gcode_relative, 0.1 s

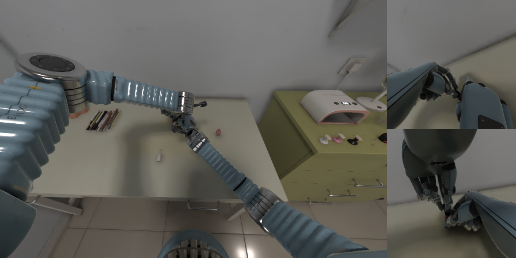R 637 111 23, 19 75 -64, 98 -18 8, 0, tips 18 73 128, 17 108 128, 7 65 80, -9 64 58, -22 62 51. L 640 118 70, 0 1 -100, -84 -54 -1, 6, tips 16 -78 126, 26 -100 128, 6 -100 127, -9 -62 64, -21 -61 56. Camera 154 2 510, 67 2 -74, 3 -100 0

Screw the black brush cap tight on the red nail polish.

T2 G91 G1 X-0.1 Y-0.6 Z-0.1 A-0.1 B0.1 C-10.1 S0.0
T2 M100 (ring) 0.0 0.1 -1.1
